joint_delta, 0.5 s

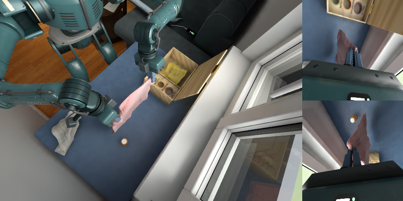R joints 95 38 -74 84 88 -84 -51, 583 -160 1045, 33 25 -91, -93 -8 -36, 4. L joints 100 22 -82 91 79 -95 -10, 534 61 1038, 37 2 -93, 91 21 37, 3. Torso joints 337. Base. Camera 693 -198 1576, -15 33 -93, 64 75 17

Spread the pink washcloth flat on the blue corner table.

R500500500500500500498496 L500500500500500500499497 B500500500
